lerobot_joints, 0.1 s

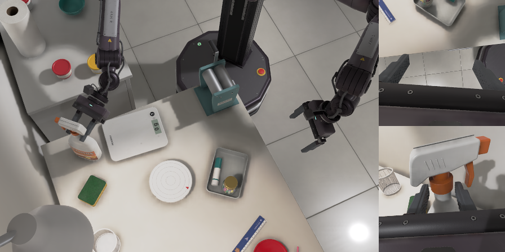R joints 85 24 -118 55 2 -32 115, 850 -203 194, 97 -5 -24, -5 -100 0, 44. L joints 134 73 -132 82 -74 28 52, 524 448 252, 26 -31 -92, -77 -64 0, 110. Torso joints 686. Camera 1164 353 1532, -35 -16 -92, -46 89 2
{"right_j1.pos": 85.1, "right_j2.pos": 24.1, "right_j3.pos": -117.7, "right_j4.pos": 54.6, "right_j5.pos": 1.9, "right_j6.pos": -31.8, "right_j7.pos": 114.9, "right_grip.pos": 40, "left_j1.pos": 133.9, "left_j2.pos": 72.5, "left_j3.pos": -131.6, "left_j4.pos": 82.4, "left_j5.pos": -73.7, "left_j6.pos": 27.7, "left_j7.pos": 51.6, "left_grip.pos": 100, "t1.pos": 685.9}

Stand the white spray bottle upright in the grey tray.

{"right_j1.pos": 85.1, "right_j2.pos": 24.1, "right_j3.pos": -117.7, "right_j4.pos": 54.7, "right_j5.pos": 1.9, "right_j6.pos": -31.8, "right_j7.pos": 114.9, "right_grip.pos": 21, "left_j1.pos": 133.9, "left_j2.pos": 72.5, "left_j3.pos": -131.6, "left_j4.pos": 82.4, "left_j5.pos": -73.7, "left_j6.pos": 27.7, "left_j7.pos": 51.6, "left_grip.pos": 100, "t1.pos": 685.9}
